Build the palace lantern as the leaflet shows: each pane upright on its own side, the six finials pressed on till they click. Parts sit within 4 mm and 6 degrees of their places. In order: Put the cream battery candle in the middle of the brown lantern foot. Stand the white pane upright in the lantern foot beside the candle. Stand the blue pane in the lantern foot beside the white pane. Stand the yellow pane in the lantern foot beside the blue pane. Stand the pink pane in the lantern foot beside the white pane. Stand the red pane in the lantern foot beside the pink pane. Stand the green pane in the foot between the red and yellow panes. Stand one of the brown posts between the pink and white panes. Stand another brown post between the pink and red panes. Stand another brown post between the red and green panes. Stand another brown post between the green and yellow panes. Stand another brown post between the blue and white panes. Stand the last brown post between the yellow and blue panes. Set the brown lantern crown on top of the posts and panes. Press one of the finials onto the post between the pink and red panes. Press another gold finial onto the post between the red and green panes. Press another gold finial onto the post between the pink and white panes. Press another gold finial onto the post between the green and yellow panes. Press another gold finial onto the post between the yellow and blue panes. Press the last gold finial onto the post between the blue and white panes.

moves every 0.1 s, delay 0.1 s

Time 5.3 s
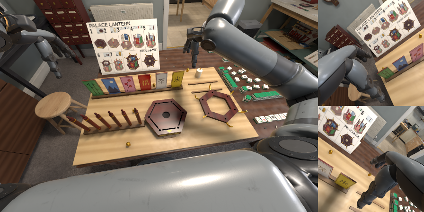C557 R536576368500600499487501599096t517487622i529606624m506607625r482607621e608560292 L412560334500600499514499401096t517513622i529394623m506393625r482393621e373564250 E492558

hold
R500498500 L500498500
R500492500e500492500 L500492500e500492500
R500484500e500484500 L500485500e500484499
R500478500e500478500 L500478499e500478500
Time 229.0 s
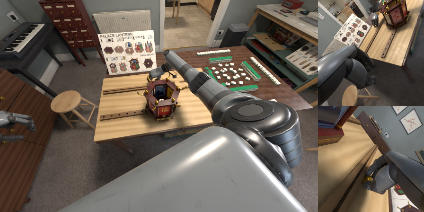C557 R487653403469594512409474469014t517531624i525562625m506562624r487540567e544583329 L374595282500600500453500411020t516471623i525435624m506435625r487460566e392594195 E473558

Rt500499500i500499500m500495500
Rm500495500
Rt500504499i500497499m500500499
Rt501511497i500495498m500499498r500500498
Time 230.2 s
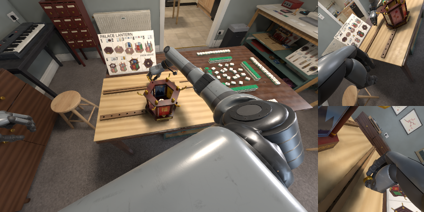C557 R487646403470595512409475469010t517533623i525560625m506559624r487540559e549584328 L374595282500600500453500411020t516471623i525435624m506435625r487460566e392594195 E473558

R500500500
R500498499
R501487497t501510497r500501499
R502475495500501500500
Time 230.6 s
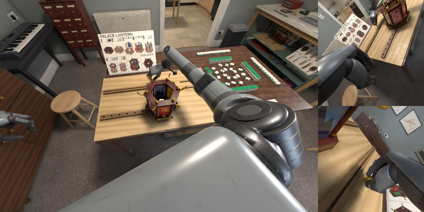C557 R487644403470595512408475469010t517533623i525560625m506559624r487541557e552584328 L374595282500600500453500411020t516471623i525435624m506435625r487460566e392594195 E473558

R503463491t501511497r500502499e530498495
R504456489499502501500e532495495
R504452488t502512496i499492498m500495498e529493496
R503452488500501501500e525491497
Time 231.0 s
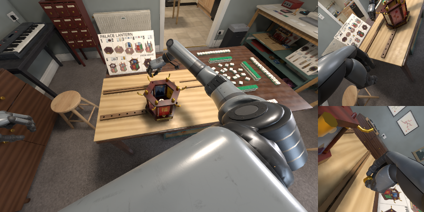C557 R488626399470595512408474471010t516534623i525560625m506559624r486543556e564583326 L374595282500600500453500411020t516471623i525435624m506435625r487460566e391594195 E473558

R502452487500501501500
R503454484499502500500
R504459476499502500500
R504466466500502501500
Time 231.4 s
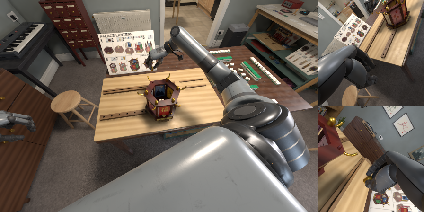C557 R490606391470594513407474474009t517534623i525560625m506559624r486543556e575579323 L374595282500600500453500411020t516471623i525435624m506435625r487460566e392594195 E473558

R503477458500502501500
R502487454
R501496453499501500500
R501503457
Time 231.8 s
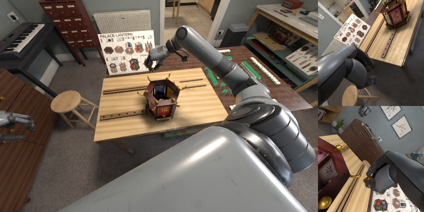C557 R490599373470594514406474476009t517534623i525560625m506559624r486543556e588578314 L374595282500600500453500411020t516471623i525435624m506435625r487460566e392594195 E473558

R500512470499501501500
R500518485
R500514496
hold
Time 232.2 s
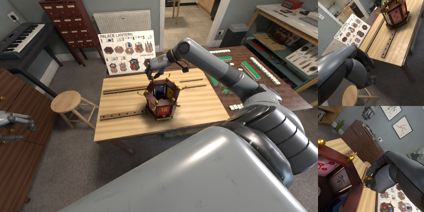C557 R490605364469594514406473478009t517534623i525560625m506559624r486543556e592580308 L374595282500600500453500411020t516471623i525435624m506435625r487460566e392594195 E473558

hold
hold
R501502500
R501505501500499499500
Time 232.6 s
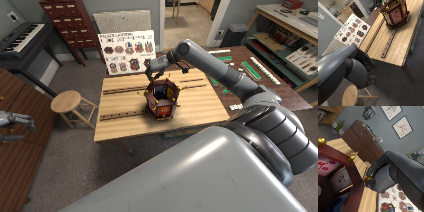C557 R490605364469594514406473477009t517534623i525560625m506559624r486543556e592580308 L374595282500600500453500411020t516471623i525435624m506435625r487460566e392594195 E473558

R501507501
R500506501
R500506500e502499499
R500505500
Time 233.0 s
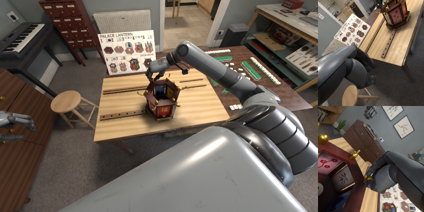C557 R491608364470594514406474477009t517534623i525560625m506559624r486543556e592581308 L374595282500600500453500411020t516471623i525435624m506435625r487460566e392594195 E473558

R501503500
hold
hold
hold
R500503500t503519493i499487495m500492496r500499501
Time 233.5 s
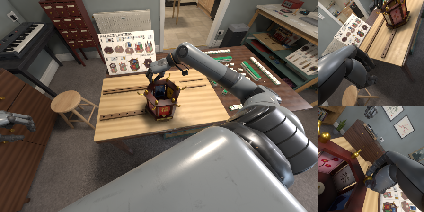C557 R491609364470594514406474477009t517534623i525560625m506559624r486543556e592581308 L374595282500600500453500411020t516471623i525435624m506435625r487460566e392594195 E473558

R500506500t504530487i499482492m500487493
R500508500
R500509500t505530486i499482492m500487494
R500511500
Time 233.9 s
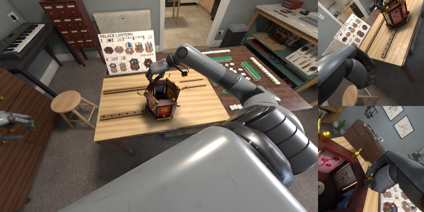C557 R490610365469594514407473477007t516535623i525560625m506558623r486542557e592581308 L374595282500600500453500411020t516471623i525435624m506435625r487460566e392594195 E473558

R501512500t505529487
R501513501
R501512501
R501507500
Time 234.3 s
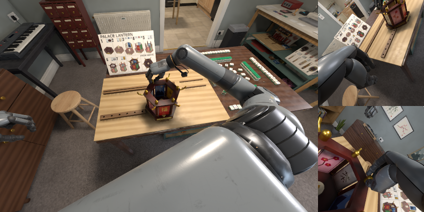C557 R490610365469594515407472477007t516536622i525560625m506559624r486542557e592582308 L374595283500600501453501411020t516471623i525435624m506435625r487460566e392594196 E473558

R501501500
R500497500t505530486i499482493m500486493r500501499
R500494500
R500494500t504527488i499483494m500488494
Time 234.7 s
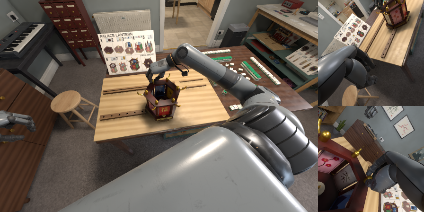C557 R491609364470594513406473477007t516535623i525560625m506558624r486543556e592581308 L374595282500600500453500411020t516471623i525435624m506435625r487460566e392594195 E473558

Rt503523491i499486495m500490495
Rt503526489i499484494m500488495
Rt504529487i499483493m500487494
Rt504531486i499482493m500486493
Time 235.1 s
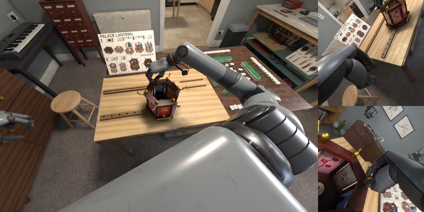C557 R491609364470594513406473477008t516535623i525560625m506558624r486543556e592581308 L374595282500600500453500411020t516471623i525435624m506435625r487460566e392594195 E473558

hold
Rt503522491i499487495m500490495
R501501500t501506498i500496499m500497499
R501503500t500499500i500501500m500501500
Rt500499500
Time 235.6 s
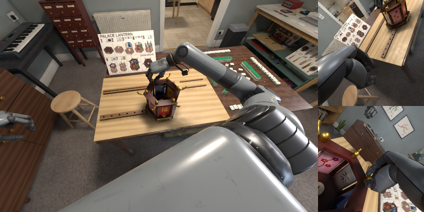C557 R491609365470594514406473477010t517533623i525561625m506559624r486543556e592581308 L374595282500600500453500411020t516471623i525435624m506435625r487460566e392594195 E473558

Rt500499500i500502500m500502500
Rt500499500i500502500m500502500
R500497500t500497500i500504500m500504500
R501487500
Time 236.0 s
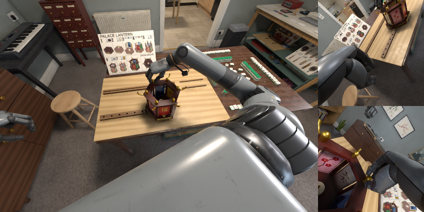C557 R491609365470594514406474477015t517531623i525564625m506562624r486543556e592581308 L374595282500600500453500411020t516471623i525435624m506435625r487460566e392594195 E473558

R506478500i500502500r500499503
R522480503t500499500m500501500r500499505
R539487505m500501500r500499505
R547493507500500500500i500499499r500499505
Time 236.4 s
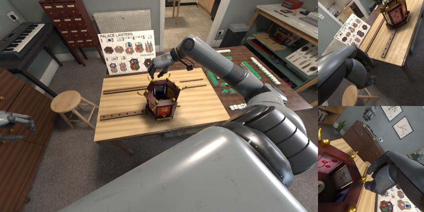C557 R500601366470594514406474477019t516529623i525566625m506564624r487542561e597577305 L374595282500600500453500411020t516471623i525435624m506435625r487460566e392594195 E473558

R549495508r500499505
R549496508r500499504
R549496507r500499503
R549496507e511494486
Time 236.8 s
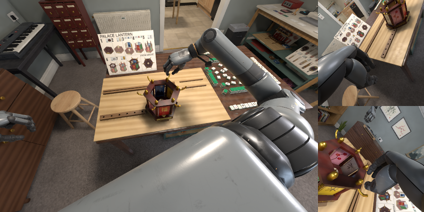C557 R521599369469594514406473477019t516529623i525565624m506565624r487541566e603576297 L374595282500600500453500411020t516471623i525435624m506435625r487460566e392594195 E473558

R550496508e510494487
R549496508e507496490
R549496508e506496492
R549496508
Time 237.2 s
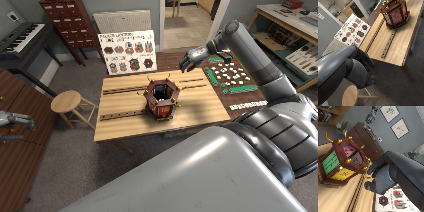C557 R542597372469594514407473477019t516529623i525565624m506565624r487540567e606574293 L374595282500600500453500411020t516471623i525435624m506435625r487460566e392594195 E473558

R548496507
R541497506
R532498505
R517499503
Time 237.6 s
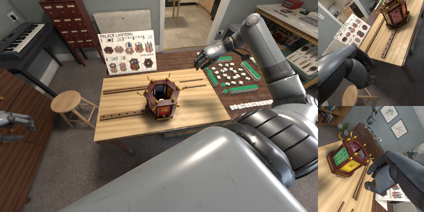C557 R559595374469594514407473477019t516529623i525565624m506565624r487540567e607573292 L374595282500600500453500411020t516471623i525435624m506435625r487460566e391594195 E473558

hold
hold
R500500500
hold
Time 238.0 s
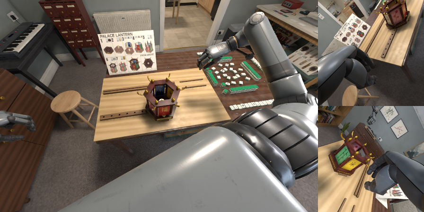C557 R561595374470594514406473477019t516529623i525565624m506565624r487540567e607572292 L374595282500600500453500411020t516471623i525435624m506435625r487460566e392594195 E473558

hold
hold
hold
hold
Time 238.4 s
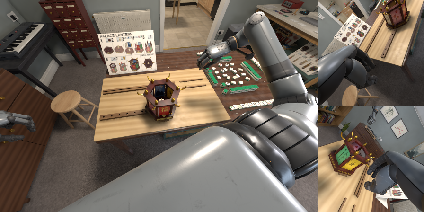C557 R561595374470594514406473477019t516529623i525565624m506565624r487540567e607572292 L374595282500600500453500411020t516471623i525435624m506435625r487460566e392594195 E473558

hold
hold
hold
hold
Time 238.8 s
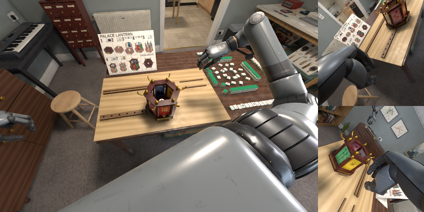C557 R561595374470594514406473477019t516529623i525565624m506565624r487540567e607572292 L374595282500600500453500411020t516471623i525435624m506435625r487460566e392594195 E473558

done
